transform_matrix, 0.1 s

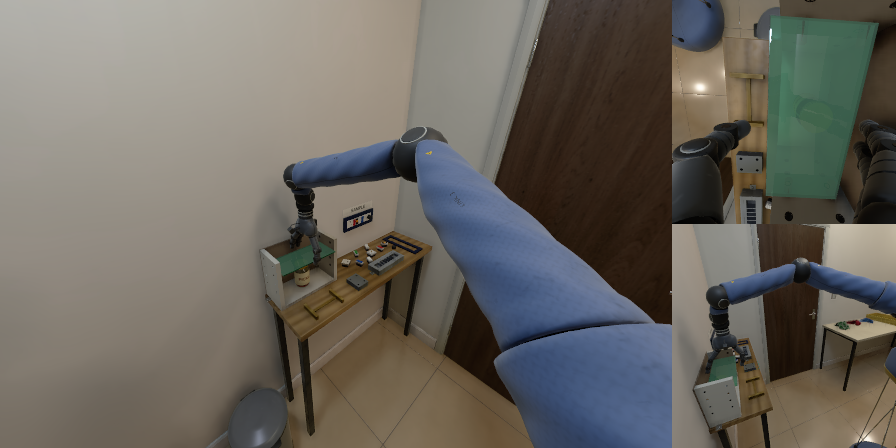R 968 -137 209, 0 0 -100, 90 43 0, 138, tips 0 -57 181, 15 104 170, -15 103 171. Base. Camera 148 -29 730, 87 -25 -42, -27 -96 0
matrix: -0.432 0.902 0.001 0.968 0.902 0.432 0.001 -0.137 0.001 0.001 -1.000 0.209; gripper: 0.138; thumb: 0.000 -0.057 0.181; index: 0.015 0.104 0.170; middle: -0.015 0.103 0.171
base: 0.000 0.000 0.000

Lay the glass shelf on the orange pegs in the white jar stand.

matrix: -0.432 0.902 0.001 0.934 0.902 0.432 0.005 -0.153 0.004 0.003 -1.000 0.213; gripper: 0.151; thumb: 0.000 -0.072 0.178; index: 0.015 0.103 0.172; middle: -0.015 0.103 0.172
